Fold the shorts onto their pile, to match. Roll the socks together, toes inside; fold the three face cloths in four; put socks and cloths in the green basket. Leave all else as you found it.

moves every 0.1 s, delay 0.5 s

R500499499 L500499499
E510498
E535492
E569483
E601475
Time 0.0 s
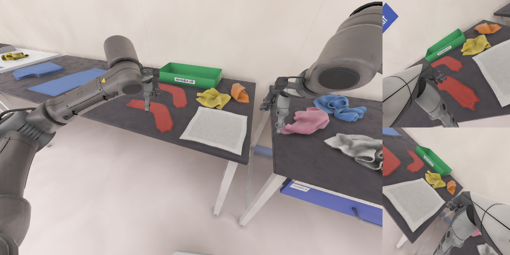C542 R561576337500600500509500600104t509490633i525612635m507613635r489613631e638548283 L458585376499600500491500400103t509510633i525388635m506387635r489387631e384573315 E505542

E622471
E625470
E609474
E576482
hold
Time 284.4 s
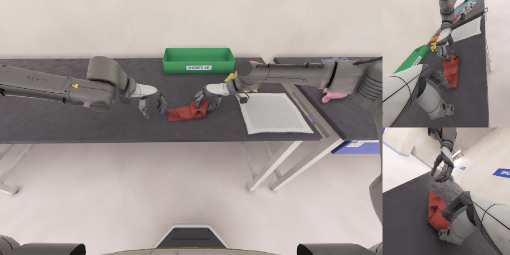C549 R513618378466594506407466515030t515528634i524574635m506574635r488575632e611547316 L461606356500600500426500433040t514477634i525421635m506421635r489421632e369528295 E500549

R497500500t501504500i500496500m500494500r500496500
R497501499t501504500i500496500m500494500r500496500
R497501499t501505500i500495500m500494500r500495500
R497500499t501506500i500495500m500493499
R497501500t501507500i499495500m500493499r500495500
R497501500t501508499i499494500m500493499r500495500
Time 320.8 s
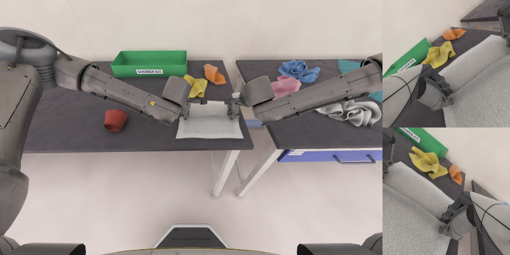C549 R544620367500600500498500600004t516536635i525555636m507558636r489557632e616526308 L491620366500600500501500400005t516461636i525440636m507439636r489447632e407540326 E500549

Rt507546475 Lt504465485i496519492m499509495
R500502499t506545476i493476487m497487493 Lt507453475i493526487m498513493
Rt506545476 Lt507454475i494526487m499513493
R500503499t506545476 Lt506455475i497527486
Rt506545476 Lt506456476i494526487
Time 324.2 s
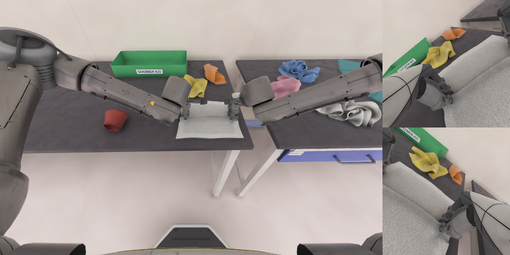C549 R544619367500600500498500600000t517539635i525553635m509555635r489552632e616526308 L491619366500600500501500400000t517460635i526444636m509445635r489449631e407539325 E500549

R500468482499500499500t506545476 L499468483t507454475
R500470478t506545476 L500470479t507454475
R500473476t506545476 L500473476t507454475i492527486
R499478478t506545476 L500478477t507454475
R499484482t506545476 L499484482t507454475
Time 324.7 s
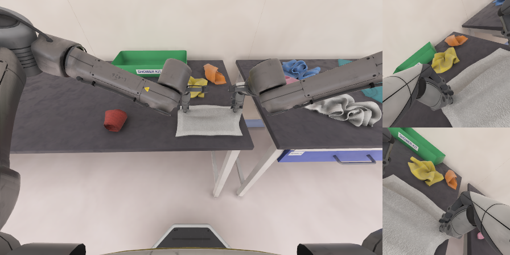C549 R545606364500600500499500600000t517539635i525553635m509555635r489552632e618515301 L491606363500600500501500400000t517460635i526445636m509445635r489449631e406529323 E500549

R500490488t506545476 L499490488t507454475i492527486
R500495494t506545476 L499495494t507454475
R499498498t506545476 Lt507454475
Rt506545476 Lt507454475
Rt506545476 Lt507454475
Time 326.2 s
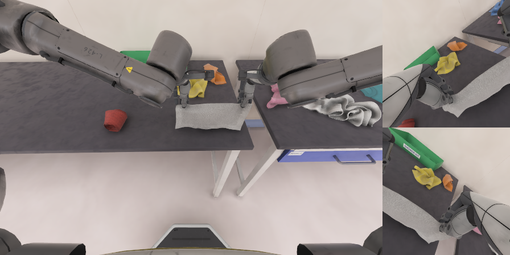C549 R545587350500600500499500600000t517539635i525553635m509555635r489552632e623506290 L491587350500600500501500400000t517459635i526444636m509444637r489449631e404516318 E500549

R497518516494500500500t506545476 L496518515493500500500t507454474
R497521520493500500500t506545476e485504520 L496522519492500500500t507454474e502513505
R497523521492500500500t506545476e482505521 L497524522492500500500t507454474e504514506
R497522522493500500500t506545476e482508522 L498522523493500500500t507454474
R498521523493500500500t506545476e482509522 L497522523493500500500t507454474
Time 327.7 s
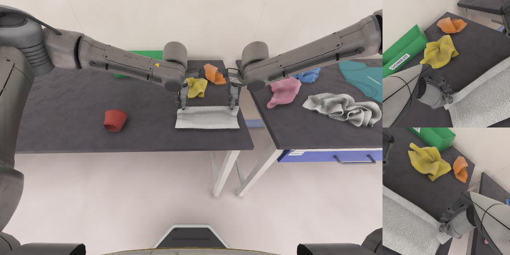C549 R543611373500596471499529596000t517539635i525553635m509555635r489552632e605513311 L489611372500596471502471404000t517458635i527444636m505448635r489449631e410531325 E500549

Rt506545476 L499501502t507455474
Rt506545476 Lt507455474
Rt506545476 Lt507455474
Rt506545476 Lt506455475m501511494
Rt504535484i495484492m497493495r500505500 L500499500t504466483i494519491m501504496r500495501
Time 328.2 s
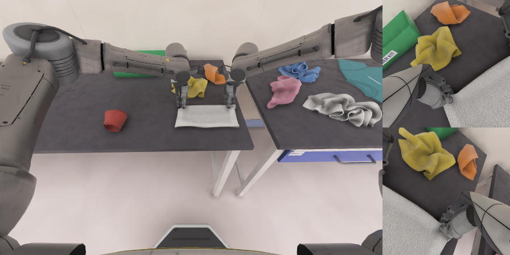C549 R543618383501591458499542591000t517539635i525553635m509555635r489552632e595521319 L489618382501591458502458409000t517458635i527444636m505448635r489449631e418539328 E500549

R499499500t500510495i499504499m498507498r499516501 L500498500500501501500t500492495i498499498m502491500r500486502
R499499501t498490499i501519500m499518500r500519500 L501497501t498513499i500484499m502479501r500477501
R499498501t498485500i499522501m499519500 L500498502t497518500i498482499m501482501r500482500
R500498502t497481501i498521499m499516501r500510499 L500498502t497521501i498482499m501482501r500491499
R500497503t498491500i499509499m499507500r500507500 L500498503t498510500i499492499m501492500r500495499
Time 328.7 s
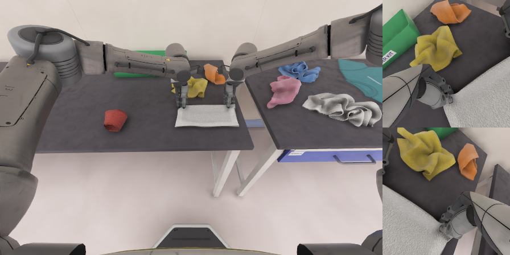C549 R543619384501591458499542591000t517539635i525553635m509555635r489552632e595522319 L489619383501591458502458409000t517458635i527444636m504449634r489449631e418539328 E500549

R499498504t500498500i500505499m500501500 L500498504t500502500i500497500
R499498506i500501500m500499500 L499498506
R499498507i500499500 L499498507m500501500
R500498508t500501500 L499498508t500499500i500501500
R500498509i500498501 L499498509
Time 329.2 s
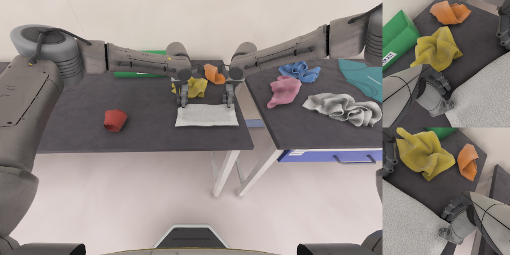C549 R543618385501591458499542591030t515527634i525573636m507575635r489571631e594522320 L489618384500590457501457410029t515473634i525426635m506428635r489427632e419539328 E500549

R500497509 L500497509
R499494509501501501500e492503504 L500495508501500499500
R499491508502501501500e493499502 L499491508503500500500
R499485506505500500500 L499484506506500500500e501491499
R500479503508500499500 L500479503508500500500e498486498
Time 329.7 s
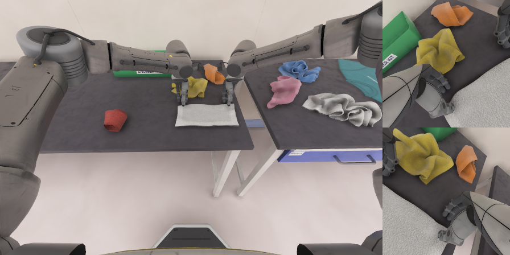C549 R543618389501591458499542591035t514525634i525577635m507576635r489576632e593524321 L489618388500590457501457410035t514475634i525423635m507424635r488424631e422540329 E500549

R500474500511500500500 L500475499510500500500
R500473497512500500500 L500473497511500500500
R500481497508500500500 L499481498508500500500
hold
hold
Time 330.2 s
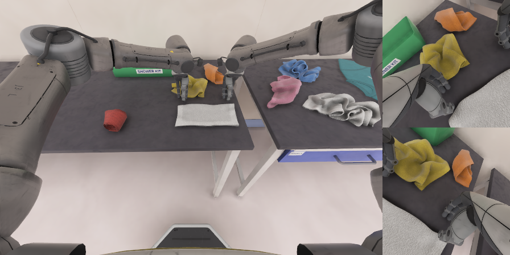C549 R542614393500592460499540592034t514526634i524576636m507576635r489576632e591522321 L489614393500592461501461408034t514475634i525424635m507425635r489424631e423538329 E500549

hold
R504497499 L500497496501505499500t500501500i500499500m500498500r500498500
R509494499502500500500 L500495492502510499500t499505500i500495500m500494500r500495500
R513493500 L501495489503514499500t499508500i500492500m500491500r500491500
R516493501503500500500 L503495488503517499500t499509500i500491500m500491500r500491500
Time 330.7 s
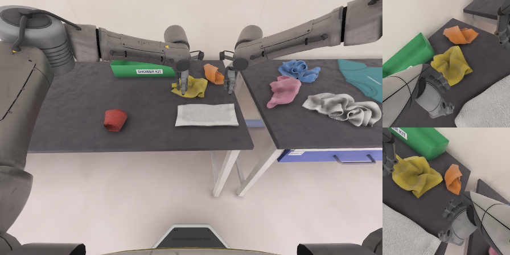C549 R543604395500597475499525597034t514526634i524576636m507576635r489576632e595515317 L489604394499597474501474403034t514475634i525424635m507425635r489424631e419532328 E500549

R518493502503500500500 L504496488503519498500
R518492501503500500500 L504496488503519498500e489501497
R516492500503499500500 L505497487503518498500e491500497
R515492500503499500500 L506497487503518498500t500501500
R515493500503500500500e507498495 L506498487502519498500
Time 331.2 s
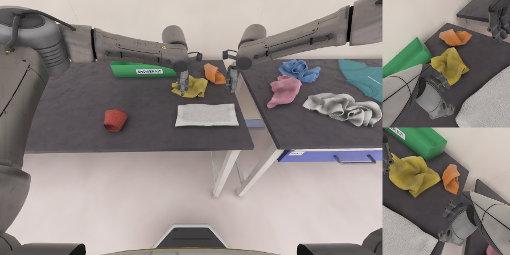C549 R546603395500597476499524597034t514526634i524576636m507576635r489576632e598515315 L489604392497597477489477403043t514479634i525420635m507419635r488419631e415531326 E500549

R515493500503500500500 L507499487502519498500
R515493499503500500500 L507499487503519498500
R514494498503500500500 L507499487503518498500
R513494498503500499500 L509499487503518498500
R512494498503500500500 L510500487502519497500
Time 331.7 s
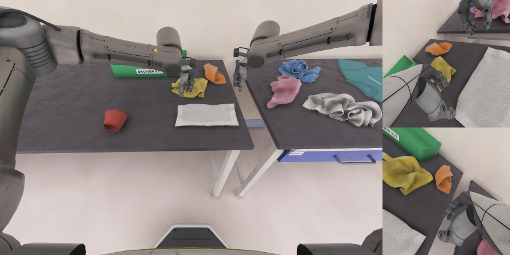C549 R555600396500598481498519598034t514526634i524576636m507576635r489576632e604514311 L492602386493599484457483411054t513485634i525414635m507414635r488413631e409531324 E500549

R511494498504500500500 L512501487501519497500
R511494497504500500500 L514502487501519497500
R511495497504500500500 L517502486501519497500
R511495497503500500500 L518503486501518496500e508507504
R510495496503500500500 L518505486501518496500
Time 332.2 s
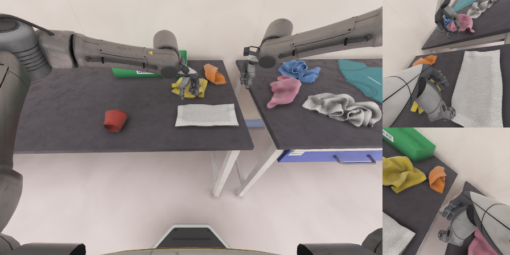C549 R563597397500599486498514599034t514526634i524576636m507576635r489576632e610513307 L496602380492599492429489430055t513485634i525414635m507414635r488413631e405533323 E500549

R510494497504500500500 L518506487501519497500
R510494497504500500500e506499494 L518508488501519497500
R510495497504500500500 L516510490502518497500
R510494498 L512515491501515497500
R510494499 L509520493501512498500
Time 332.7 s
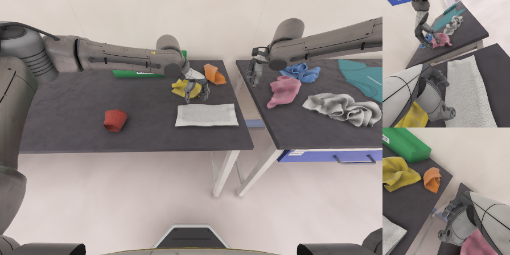C549 R569595396500600493498507600034t514526634i524576636m507576635r489576632e615513302 L504604374495600497409494458055t513485634i525414635m507414635r488413631e407536324 E500549

R507494499501500500500 L507523495500509499500
R505496499 L504522497500506500500
L502513497
L500504498
hold
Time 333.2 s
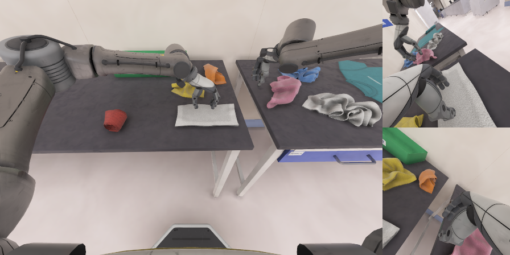C549 R574593395500600499498501600034t514526634i524576636m507576635r489576632e620513298 L513609369500600500401500489055t513485634i525414635m507414635r488413631e412544327 E500549

hold
hold
hold
L499501499
L499502499
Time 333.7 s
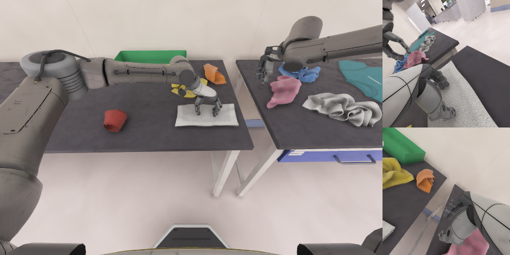C549 R577591396500600500498500600034t514526634i524576636m507576635r489576632e621513296 L516618368500600500400500499055t513485634i525414635m507414635r488413631e414551328 E500549

L499504499
L499504499
L499504499
L499504499
Lm499499501
Li500499501
hold
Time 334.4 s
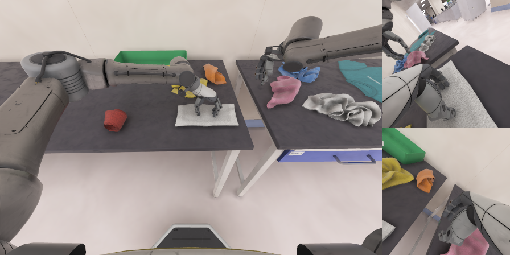C549 R577591396500600500498500600034t514526634i524576636m507576635r489576632e621513296 L516619368500600500400500499055t513485634i525414635m507414635r488413631e415552328 E500549

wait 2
L499503499t501496500i500504500m500503500r500503500
Lt501495500i500505500m500505500r500505500
Li500506499
L498503499t501495500i500506499m500505500r500505500
Lt501495500i500506500m500505500r500505500
Lr500505500
Lt501495500i500504500m500504500r500505500
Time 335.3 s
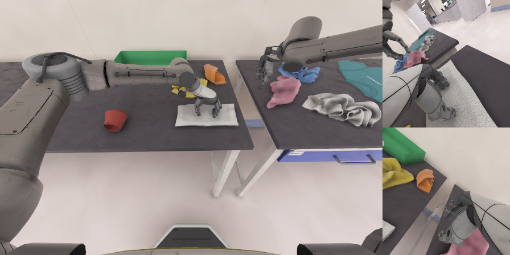C549 R577591396500600500498500600034t514526634i524576636m507576635r489576632e621513297 L516619368501600500400501499054t513485634i525415636m506415635r488414631e415552329 E500549

Lt501495500i500506500m500504501r500505500
Lt501495500i500506500m500504501r500505500
Lt501494500i500505500m500505500r500505500
Lt501494500i500506500m500505500r500505500
Lt501494500i500506500m500505500r500505500
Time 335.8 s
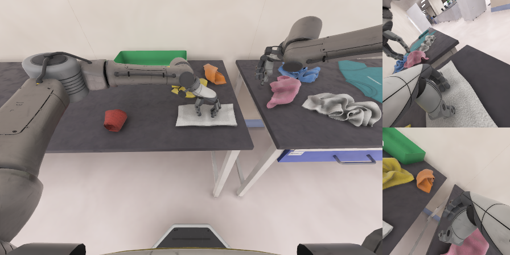C549 R577591396500600500498500600034t514526634i524576636m507576635r489576632e621513297 L516619368501600500400501499043t513481634i525422636m506421635r489422631e415552328 E500549

Lt501494500i500506500m500505500r500505500
Lt501493500i500507500m500505500r500505500
L499503499t501493499i500507499m500505500r500505500
Lt501493499i500507499m500505500r500505500
Lt501493499i500507499m500505500r500505500
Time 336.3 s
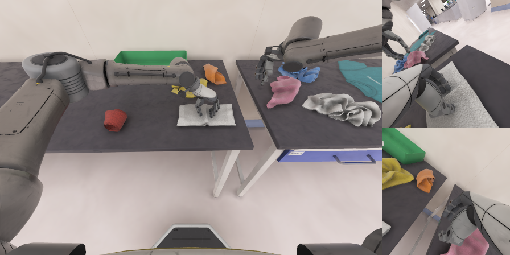C549 R577591396500600500498500600034t514526634i524576636m507576635r489576632e621513297 L516619368501600500400501499031t514476635i525429636m507428635r489430631e415552328 E500549

Lt501494500m500505500r500505500
Lt500498500i500506500m500505500r500505500
Li500506500m500505500r500505500
Li499507499m500506499r500506500
Li499504499m500506499r500506499
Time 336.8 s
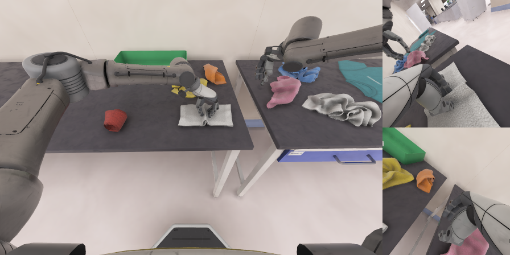C549 R577591396500600500498500600034t514526634i524576636m507576635r489576632e621513297 L516619368501600500400501499019t515471634i525436636m507434635r489437631e415552329 E500549

L497503499i499502499m499506499r500506499
Lm499506500
Lm500506499
Lt502486497i499506498m500503498
Lt504469491i497515494m500507496
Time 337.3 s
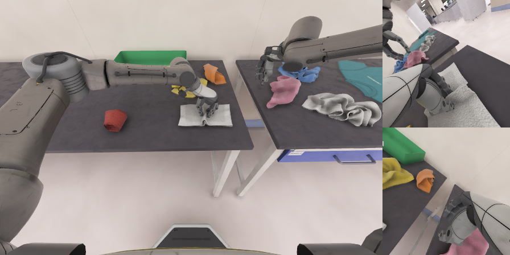C549 R577591396500600500498500600034t514526634i524576636m507576635r489576632e621513297 L516619368501600500400501499015t515472635i525442636m507440636r488444632e415552329 E500549

Lt506456481i495523489m499511493
Lt506454478i495525487m499513493
Lt506456478m498514492
Lt506456479i494524488m498514493r501507497
L499504498t506456479i494525488m498515493
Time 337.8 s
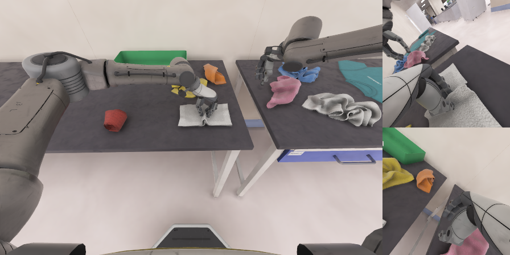C549 R577591396500600500498500600034t514526634i524576636m507576635r489576632e621513297 L516619368501600500400501499012t515471635i525443636m507443636r488448632e415552328 E500549

Lt506456478m499516492
L499503498t506455478i493526487
R500499499 Lt506454478m496516493
Lt506454478
Lt507453477i493525486m496516492
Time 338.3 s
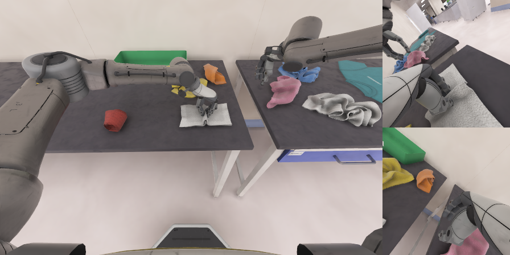C549 R577591396500600500498500600034t514526634i524576636m507576635r489576632e621513297 L516619368501600500400501499005t516466634i525445636m507443636r489447632e415552329 E500549

L498504498t507452477m496516492
Lt507452476m497517491
Lt507452476
Lt507452476r500505497
L498503498t507452476
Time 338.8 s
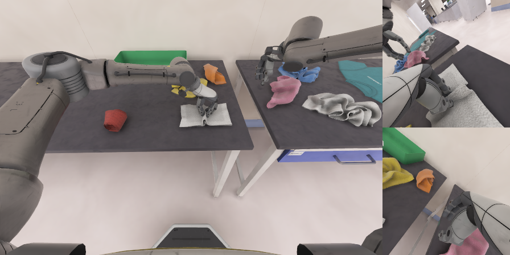C549 R577591396500600500498500600034t514526634i524576636m507576635r489576632e621513296 L516619368501600500400501498004t516467635i525447635m509444636r489448632e415552328 E500549

Lt507452476
Lt507453476
Lt507453476r500505498
Lt507453476
Lt507453476
Lt507452476
L498504499t507452476
Lt507453476
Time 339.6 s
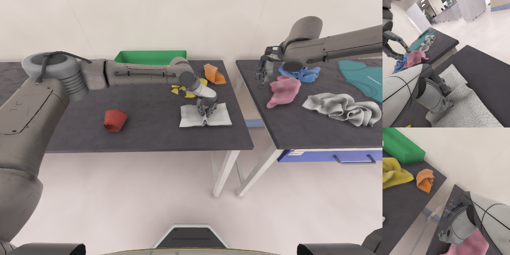C549 R577591396500600500498500600034t514526634i524576636m507576635r489576632e621513296 L516619368501600500400501499004t516466635i525447636m506444637r489449631e415552328 E500549

Lt507453476
Lt507453476
Lt507453476
Lt507453476
Lt507453476
Lt507453476
Lt507453476
L499495499t507453476
L499487498t507453476
L498477498t507453476
L498466498t507453477
L497460498t507453477
L497459498500500501500t507453476e500476498
L495460499500498501500t507453476
L491460501500496500500t507453476
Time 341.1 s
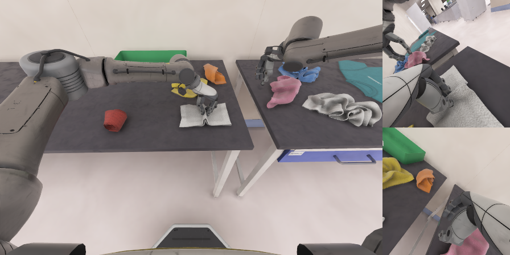C549 R577591396500600500498500600034t514526634i524576636m507576635r489576632e621513296 L516616368500600500400500499004t516466635i525447635m506444637r489449631e414551328 E500549

L487463502500495500500t507453476
L484466503500495500500t507453476
L486472503500495500500t507453476
R499499499 L488479502t507453476e495488496
L492487501499498500500t507453477
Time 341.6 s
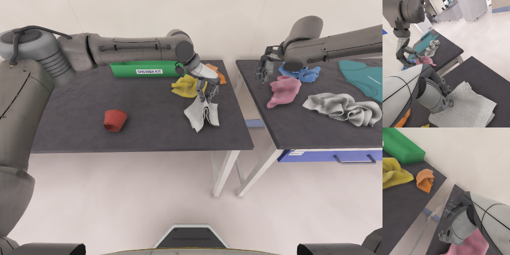C549 R577591396500600500498500600034t514526634i524576636m507576635r489576632e621513296 L514596368500600500400500497004t516466635i525447635m506444637r489449631e413539327 E500549

Lt507453477
L498498499t507453476
Lt507453476
Lt507453476
Lt507453476
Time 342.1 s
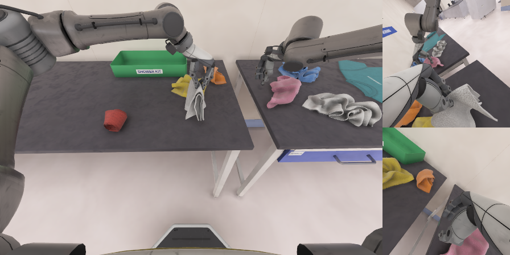C549 R577591396500600500498500600034t514526634i524576636m507576635r489576632e621513296 L508582369500600500401500490004t516466635i525447635m506444637r489450631e408531324 E500549

Lt507453476
Lt507453476
Lt507453476
Lt507453476
Lt507453476
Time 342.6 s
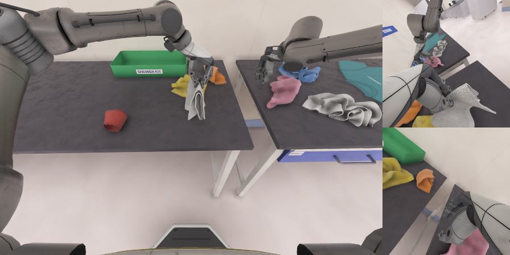C549 R577591396500600500498500600034t514526634i524576636m507576635r489576632e621513296 L507581369500600499401500489004t516466635i525447635m506444637r489451630e407530323 E500549

Lt507453476
Lt507453476
Lt507453476
Lt507453476
Lt507453476
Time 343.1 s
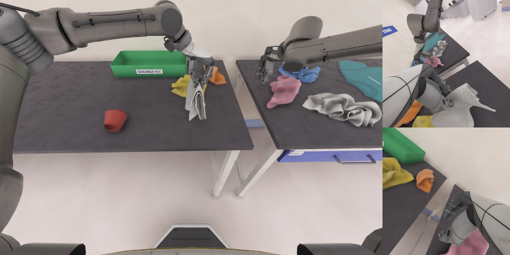C549 R577591396500600500498500600034t514526634i524576636m507576635r489576632e621513296 L507581369500600499401500489004t516466635i525447635m506444637r489451630e407530323 E500549

Lt507453476
Lt507453476
Lt507453476
Lt507453476
Lt507453476
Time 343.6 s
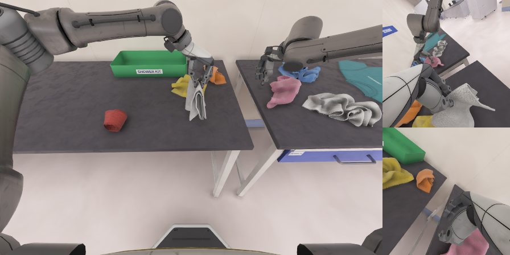C549 R577591396500600500498500600034t514526634i524576636m507576635r489576632e621513296 L507581369500600499401500489004t516466635i525447635m506444637r489451630e407530323 E500549

Lt507453476
Lt507453476
Lt507453476
Lt507453476
Lt507453476
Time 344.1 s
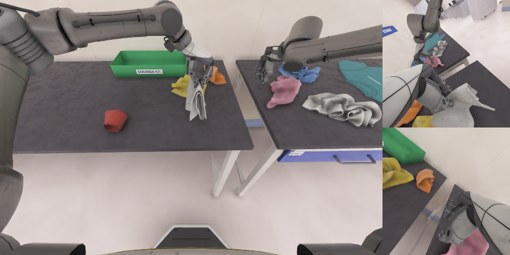C549 R577591396500600500498500600034t514526634i524576636m507576635r489576632e621513296 L507581369500600499401500489004t516466635i525447635m506444637r489451630e407530323 E500549

Lt507453476
Lt507453476
Lt507453476
Lt507453476
Lt507453476
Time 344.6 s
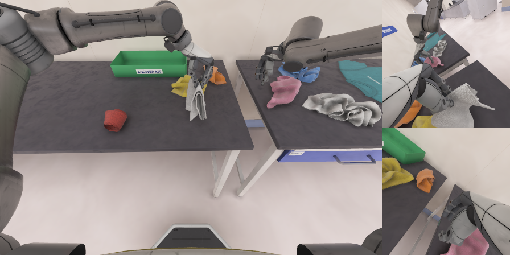C549 R577591396500600500498500600034t514526634i524576636m507576635r489576632e621513296 L507581369500600499401500489004t516466635i525447635m506444637r489451630e407530323 E500549

Lt507453476
Lt507453476
Lt507453476
Lt507453476
Lt507453476
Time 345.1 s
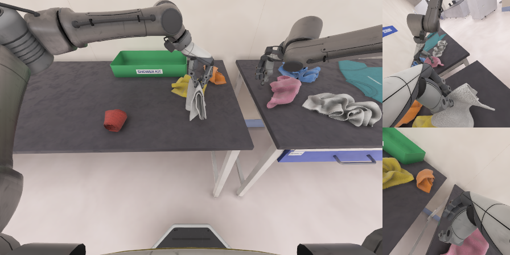C549 R577591396500600500498500600034t514526634i524576636m507576635r489576632e621513296 L507581369500600499401500489004t516466635i525447635m506444637r489451630e407530323 E500549

Lt507453476
Lt507453476
Lt507453476
Lt507453476
Lt507453476
Lt507453476
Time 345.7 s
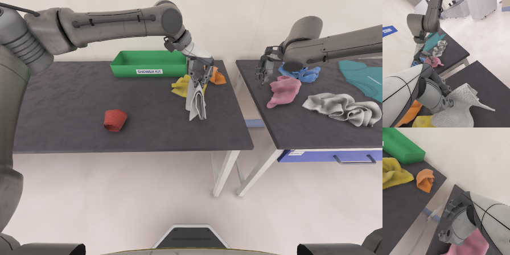C549 R577591396500600500498500600034t514526634i524576636m507576635r489576632e621513296 L507581369500600499401500489004t516466635i525447635m506444637r489451630e407530323 E500549

L494498499501498500500t507453476
L483496499501495500500t507453476
L469493499500492500500t507453476
L457492500500488499500t507453476
L450491501500486499500t507453476e462492478
L447492500500485500500t507453476
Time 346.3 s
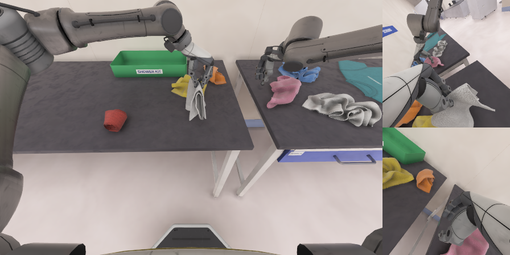C549 R577591396500600500498500600034t514526634i524576636m507576635r489576632e621513296 L507581369500600499401500489004t516466635i525447635m506444637r489451630e407530323 E500549

L448491500500485500500t507453476
L448494500500485500500t507453476
L448495500500485500500t507453476e469495472
L447496499499485501500t507453476e471495471
L448496498500485500500t507453476e473497471
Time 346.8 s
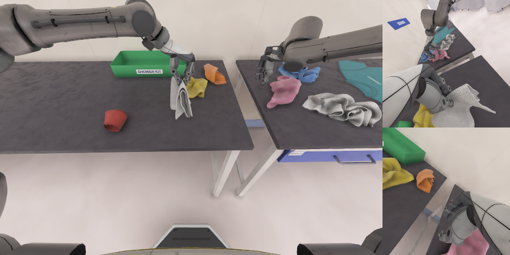C549 R577591396500600500498500600034t514526634i524576636m507576635r489576632e622513296 L488578370500600500405501470004t516466635i525447635m506444637r489452630e393527316 E500549

L448498498500483500500t507453476e475498471
L448499498500482500500t507453476e477498470
L448500498500482501500t507453476
L448501498500481501500t507453477
L448501498500481500500t507453477
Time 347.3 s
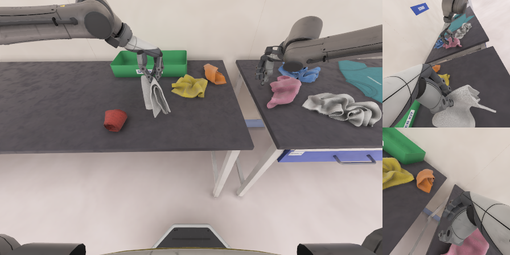C549 R577591396500600500498500600034t514526634i524576636m507576635r489576632e622513296 L464575370501600500415501448004t516466635i525447635m506444637r489453630e375524300 E500549

L448501497499481500500t507453476
L448501496499481501500t507453476
L448502497500481501500t507453476
L449502497500481500500t507453476e490499476
L449502498500482500500t507453476i492525487e492498478
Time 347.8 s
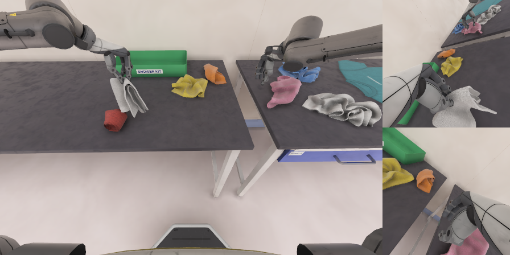C549 R577591396500600500498500600034t514526634i524576636m507576635r489576632e622513296 L437575370500600501435501424003t516465635i525447635m506444637r489453629e362523283 E500549

L450503498500482501500t507453476
L451506498500482501500t507453476m499518491
L451510499500483501500t507452475m499518490
L454515499500485501500t507452475
L458518499500486501500t507452475
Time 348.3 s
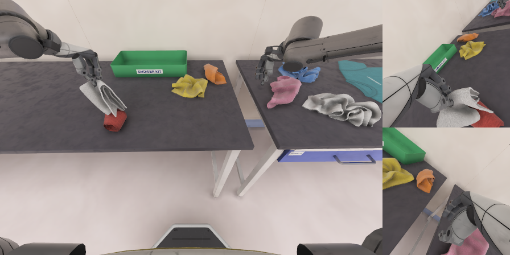C549 R577591396500600500498500600034t514526634i524576636m507576635r489576632e622513296 L407577368501600500467500405003t516465635i525447635m506444637r489453629e354524268 E500549

L465518499500488501500t507452475
L473514499501491500500t507452475
L482509499501494500500t507452475
Lt507452475
Lt507452475
